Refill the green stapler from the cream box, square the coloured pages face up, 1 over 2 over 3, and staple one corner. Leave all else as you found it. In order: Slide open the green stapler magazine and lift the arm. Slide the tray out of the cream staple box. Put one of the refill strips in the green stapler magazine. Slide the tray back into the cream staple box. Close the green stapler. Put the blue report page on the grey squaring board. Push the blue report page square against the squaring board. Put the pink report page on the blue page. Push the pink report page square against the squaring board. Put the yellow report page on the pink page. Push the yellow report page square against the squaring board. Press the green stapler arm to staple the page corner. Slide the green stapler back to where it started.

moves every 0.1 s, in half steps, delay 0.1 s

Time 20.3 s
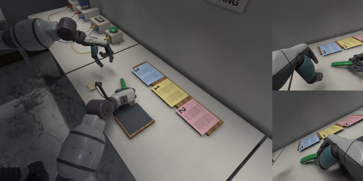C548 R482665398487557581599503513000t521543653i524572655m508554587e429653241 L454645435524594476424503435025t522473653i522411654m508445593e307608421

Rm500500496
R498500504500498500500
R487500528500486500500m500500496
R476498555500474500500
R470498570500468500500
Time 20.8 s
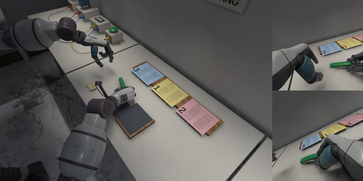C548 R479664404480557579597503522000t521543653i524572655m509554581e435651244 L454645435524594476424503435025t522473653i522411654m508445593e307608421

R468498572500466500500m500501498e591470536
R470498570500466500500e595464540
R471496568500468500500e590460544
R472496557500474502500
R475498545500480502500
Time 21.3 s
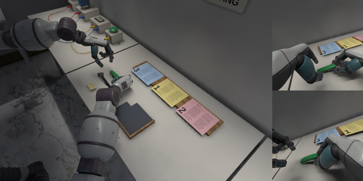C548 R470664421460557571588503548000t521543653i524572655m509555579e456643255 L454645435524594476424503435025t522473653i522411654m508445593e307608421

R477500531
R482500518500496500500
R489500507
hold
R500498502
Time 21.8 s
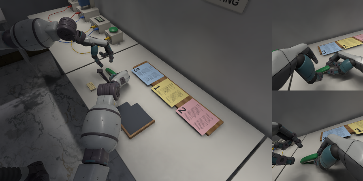C548 R466664425456557569585503552000t521543653i524572655m509555579e457642259 L454645435524594476424503435025t522473653i522411654m508445593e307608421

hold
hold
hold
L513520494
L527538491
R500502500 L533548488500498500500
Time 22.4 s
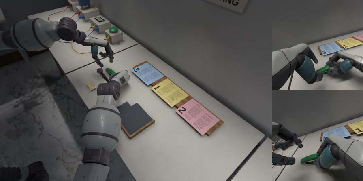C548 R466664426456557569585503552000t521543653i524572655m509555579e457642260 L456647434524594475424503435025t522473653i522411654m508445593e309611419

L529546491
L517540492e517518488
L508534497e505510493
L502530500
L500530498
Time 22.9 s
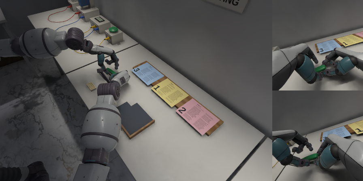C548 R466664426456557569585503552000t521543653i524572655m509555579e457642260 L461658433524594476424503435025t522473653i522410654m508445593e313615416

L500516500
hold
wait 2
Lt500498500i500502500
Lt499496500i500504500
hold
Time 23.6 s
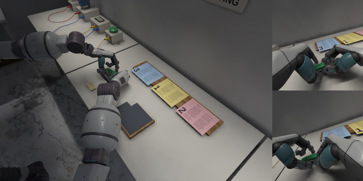C548 R466664426456557569585503552000t521543653i524572655m509555579e457642260 L461661433524594476424503435024t522472653i522411654m508445593e313616416

Lt500497500i501504500
Lt500497500i500504500
hold
Lt500497500i500504500
Li500504500
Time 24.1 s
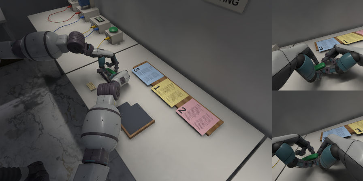C548 R466664426456557569585503552000t521543653i524572655m509555579e457642260 L461661433524594476424503435016t521468653i523417655m508445593e313616416

Lt500497500i500504500
Lt500497500i500504500
Lt500497500i500504500
Lt500497500i501504500
Lt500497500i500499500
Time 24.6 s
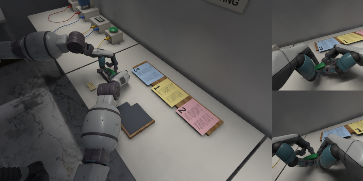C548 R466664426456557569585503552000t521543653i524571655m509555579e457642259 L461661433524594476424503435009t522464653i523422655m508445593e313616416

Lt500497500
Lt500499500i500504499
Lt500494499i501510498m500500497
Lt501490497i502514496m500501496
Lt501489497m500500496
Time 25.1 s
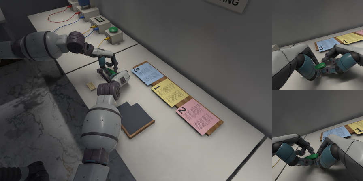C548 R466664426456557569585503552000t521543653i524571655m509555579e457642259 L461661433524594476424503434007t522462653i524424655m508445591e313616416

Lt501488497i502513497m500500496
Li502512497m500500496
Lm500500496
Lm500500496
Rt503513496i502487496
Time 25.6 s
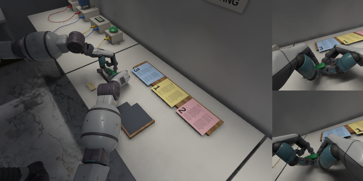C548 R466664425456557569585503552000t521543653i524571655m509555579e457642259 L461661433524594476425503434006t522461653i524424655m508445585e313616416

L500498500m500500496
L498496502498500498500
L496492502496500496500m500499497
L496488504493500495500
L495486507493500495500
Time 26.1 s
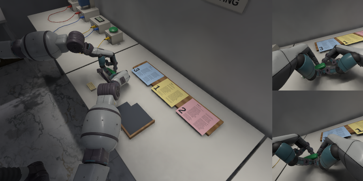C548 R466664426456557569585503552000t521543653i524571655m509555579e457642259 L461660433526593474425503434006t522461653i524424655m509445580e312615416

L493484509491500493500
L491482513489500491500
L488478517487500489500
L482478522485500490500
L479480525483500488500
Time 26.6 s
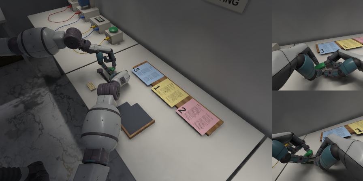C548 R466664426456557569585503552000t522543653i524571655m509555579e457642260 L459655436533588465425502434007t522461653i524424655m509444579e307612418

L477482529480500486500
L476484533480500486500
L474490535480500486500
L472494535482500486500
L472502535482500486500
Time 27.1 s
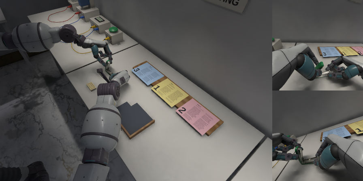C548 R466664426456557569585503552000t522543653i524571655m509555579e457642260 L453650443543576451425500434007t522461653i524424655m509444579e300606419

L472508537480500486500
L474512535480500486500
L476518533482500486500
L477522529482500486500
L481524524485500488500
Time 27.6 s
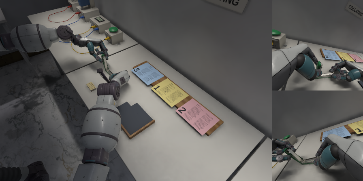C548 R466664426456557569585503552000t522543653i524571655m509555579e457642260 L447651452552561440425499434007t522461653i524424655m509444579e298611415

L484524518487500489500
L489522513489500491500
L493518509491500495500
hold
hold
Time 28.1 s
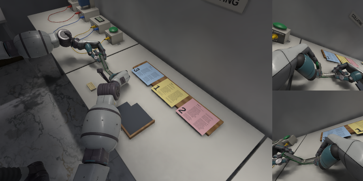C548 R466664425456557569585503552000t522543653i524571655m509555579e457642259 L443655456557550435425498434007t522461653i524424655m509444579e300617410

hold
Rt502507498i501493498 Lt501494498i501506498
Rt501500500i500499500 Lt500501500i500501500
Rt500499500i500501500 Li500499500
hold
Rt500499500i500501500 Lt500501500i500499500
Li500499500
Rt500495500i499505500m500500501 Lt500505500i499495500m500500501
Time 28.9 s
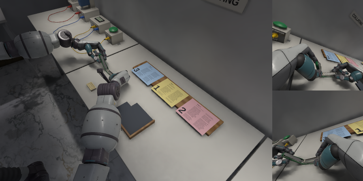C548 R466664426456557569585503552003t521541653i524573655m509555579e457642259 L443656456556550434425498434010t522463653i524422655m509444579e300617410

Rt500492500i498510499m500500502 Lt500508500i499491499m500501506
Rt500489500i498512499m500499509 L500500500t500510500i498489499m500500506
Rt500489500i498512500m500499506 Lt500511500i498489500m500503506
Rt500489500i498511500m500497506 Li499492500m500500507
Rt500492500m500499505 Lt500504500m500500507
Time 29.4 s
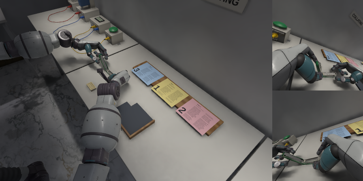C548 R466664426456557569585503552023t521528653i522588655m509554586e457642260 L443656456556550434425498434028t522476653i522409655m509447587e300617410

Rt500496500m500499504
Rm500502504
Ri500501500
Rm500501502
hold
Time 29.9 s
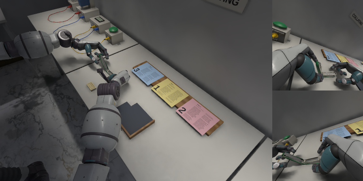C548 R466664426456557569585503552031t521522653i522594655m509554593e457642260 L443656456556550434425498434032t521478653i522406654m509446593e300617410

hold
R503494494 L493492511
R510482485 L479474529e490480515
R516472478 L469460544e484472520
R517468474 L463458546e484472520
R507476469 L455466529e471476507
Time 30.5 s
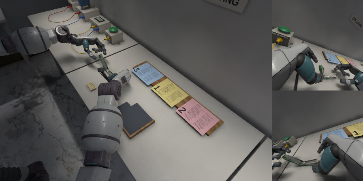C548 R469659421456557569585503552031t521522653i522594655m509554593e460641256 L438649463557550434425498434032t521478653i522406654m509446593e298612413

R490480461 L438474503e445474494
R470490451 L422484472e423474478
R456494445 L414490455e410474468
R449498441 L431498443502502500500e422474469
R447502442 L465510438506504503500e445478480
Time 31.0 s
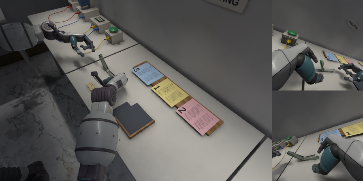C548 R461657408456558569585503552031t521522653i522594655m509554593e456643243 L419645457556551435425499434032t521478653i522406654m509446593e279605408

R449500443500498502500 L495516434509508507500
R447504442 L507524433509508509500
R447500444e474504445 L509520433511508507500
R447500442 L506518431513508507500
R447500442 L508520431513506509500
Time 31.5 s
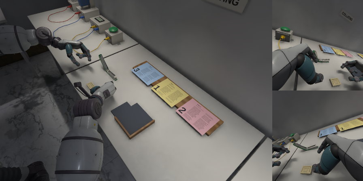C548 R448656393455557569585503552031t521522653i522594655m509554593e448645228 L420651439549561437421500439032t521478653i522406654m509446593e272600407

R447500442 L511520432511506509500
R461500456 L509520433511508509500
R479502478 L508522431511508507500
R496500496 L508516447509504505500
R500500502498498502500 L503508473504502504500
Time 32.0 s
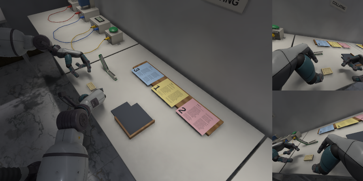C548 R439656384455557569585503552031t521522653i522594655m509554593e441646219 L422656422541570442418501443032t521478653i522406654m509446593e270595409

R502500502
hold
hold
L500500500
hold
L502500500e502480516
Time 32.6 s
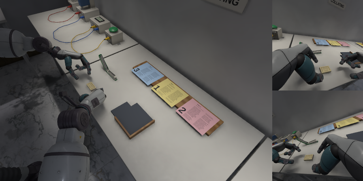C548 R440656384454557568585505553031t521522653i522594655m509554593e442646219 L421656421540571442418500443032t521478653i522406654m509446593e270595410

L502500500e506454536
Le509438545
Le511438545
Le513444541
Le514450535
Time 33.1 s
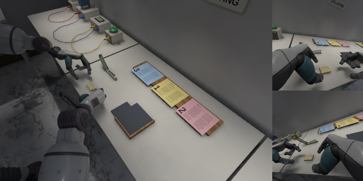C548 R440657384454557568585505553031t521522653i522594655m509554593e442646219 L422656421540571442418500443032t521478653i522406654m509446593e272581420

Le515454530
L500500500e515460526
Le515468523
Le514468521
Le514470519
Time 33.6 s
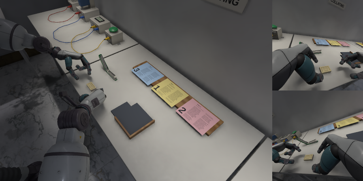C548 R440656384454557568585505553031t521522653i522594655m509554593e442646219 L422656421541571442418500443032t521478653i522406654m509446593e276571427

Le512474517
Le512478515
Le510478513
L502496500e511478513
Le511482511
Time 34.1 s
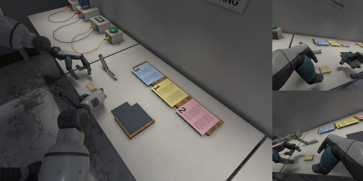C548 R440656384454557568585504553031t521522653i522594655m509554593e442646219 L422656422541571442418501443032t521478653i522406654m509446593e279565430

Le511484511
Le509484509
Le509486509
Le509488507
Le509488507
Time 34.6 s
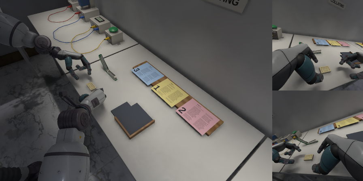C548 R440656384454557568585505553031t521522653i522594655m509554593e442646219 L422656422541571442418500443032t521478653i522406654m509446593e281561433

hold
L500500500500502500500e509488507
Le511488509
hold
Le507490505
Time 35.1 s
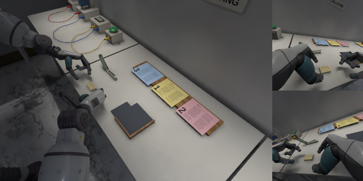C548 R440656384454557568585505553031t521522653i522594655m509554593e442646219 L422656421540570442418500443032t521478653i522406654m509446593e283558434

L500500500
Le509488507
hold
hold
hold
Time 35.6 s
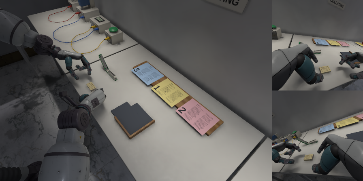C548 R440656384454557568585505553031t521522653i522594655m509554593e442646219 L422656421540570442418500443032t521478653i522406654m509446593e285556436

hold
R493512511500498500500 L515512486500494500500
R490524521500494500500e510500517 L529522475500488500500
R489530525500492500500e514500521 L535530468500486500500
R491528525500492500500e514498521 L530528477500488500500
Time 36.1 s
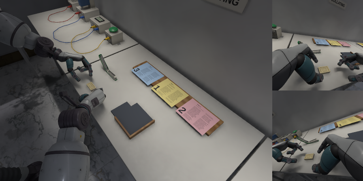C548 R438659387453557567583504555031t521522653i522594655m509554593e444646222 L425659418543570444421500439032t521478653i522406654m509446593e288560436

R487530524500494500500e510500521 L516530484500492500500
R487524524500494500500e510500521 L506528495e510522499
R492516515500496500500 L500522500e508510501
Le502502502
hold
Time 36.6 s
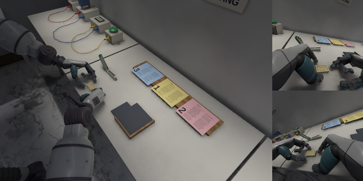C548 R435665392449557564580504559031t521522653i522594655m509554593e445646226 L429666416546570446424501435032t521478653i522406654m509446593e290565436

L498500498
hold
hold
L500504500
L500506500
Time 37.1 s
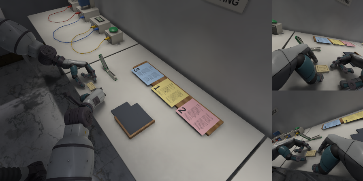C548 R435665392449557564580504559031t521522653i522594655m509554593e445646226 L429666416546570446424501435032t521478653i522406654m509446593e290565436

L500508498
L500508500
L502508500
L500500500
Lt498499500
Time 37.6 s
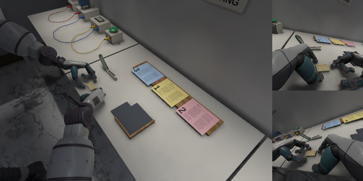C548 R435665392449557564580504559031t521522653i522594655m509554593e445646226 L429667416546570446424500436032t523478653i522406654m509446593e290566436

hold
hold
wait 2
R500502500 L502500500
R500506500
R500508500 Lt498500500
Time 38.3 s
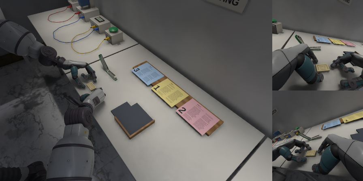C548 R435666392449557564580504559031t521522653i522594655m509554593e445646226 L429667416546570446424500436032t522478653i522406654m509446593e290566436

R500510500
R500510500
R500510500
R500500500
Ri499500500
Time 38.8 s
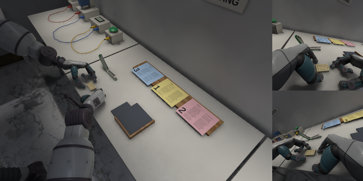C548 R435667392449557565580504559031t521522653i522594655m509554593e445647226 L429667416546570446424500435032t521478653i522406654m509446593e291566436

hold
hold
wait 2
R496500504 Lt500497500i500502500
R495498507 L502500500t500495500i500504500
R494498505 Li500504500
